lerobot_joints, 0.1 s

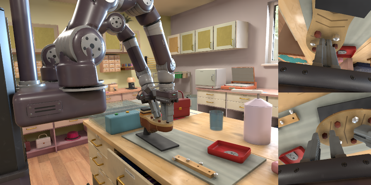R joints -13 25 45 84 0 26 18, 432 -105 949, 0 0 -100, 8 100 0, 24. L joints -15 43 25 90 64 33 -139, 439 -26 945, -4 -50 -86, 100 -8 0, 2. Torso joints 809. Base. Camera -96 -712 1178, 53 83 -14, 84 -54 -5
{"right_j1.pos": -12.9, "right_j2.pos": 24.8, "right_j3.pos": 45.1, "right_j4.pos": 83.5, "right_j5.pos": -0.4, "right_j6.pos": 26.5, "right_j7.pos": 18.0, "right_grip.pos": 26, "left_j1.pos": -14.8, "left_j2.pos": 42.8, "left_j3.pos": 25.3, "left_j4.pos": 90.1, "left_j5.pos": 64.5, "left_j6.pos": 33.4, "left_j7.pos": -138.6, "left_grip.pos": 3, "t1.pos": 809.5, "forward.pos": 0.0, "left.pos": 0.0, "turn_left.pos": 0.0}

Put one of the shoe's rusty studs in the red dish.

{"right_j1.pos": -12.8, "right_j2.pos": 26.1, "right_j3.pos": 45.2, "right_j4.pos": 82.6, "right_j5.pos": -0.4, "right_j6.pos": 25.9, "right_j7.pos": 17.9, "right_grip.pos": 26, "left_j1.pos": -14.9, "left_j2.pos": 44.2, "left_j3.pos": 25.5, "left_j4.pos": 89.1, "left_j5.pos": 64.7, "left_j6.pos": 33.1, "left_j7.pos": -138.9, "left_grip.pos": 7, "t1.pos": 808.7, "forward.pos": 0.0, "left.pos": 0.0, "turn_left.pos": 0.0}
